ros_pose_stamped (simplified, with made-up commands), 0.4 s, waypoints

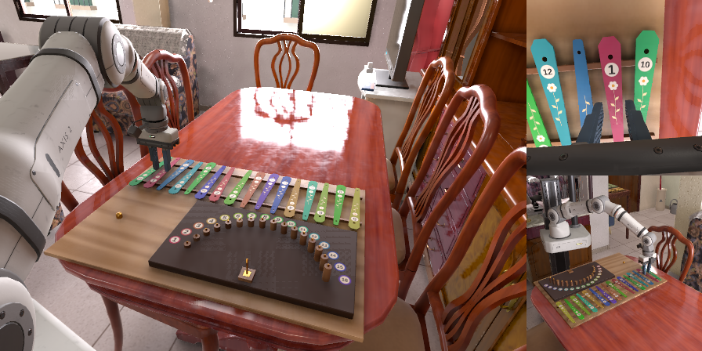R 642 420 43, 0 0 -100, -27 96 0, 28. Base. Camera 76 -258 513, 75 43 -51, 51 -86 3
pose: {position: {x: 0.6424, y: 0.4201, z: 0.0426}, orientation: {x: 0.134, y: -0.991, z: -0.001, w: 0.002}}
gripper: {position: 0.0281}
base: {forward: 0.0000, left: 0.0000, turn_left: 0.000}

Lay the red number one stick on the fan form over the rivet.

pose: {position: {x: 0.6422, y: 0.4202, z: 0.0286}, orientation: {x: 0.130, y: -0.992, z: -0.001, w: 0.001}}
gripper: {position: 0.0151}
base: {forward: -0.0002, left: 0.0000, turn_left: 0.000}
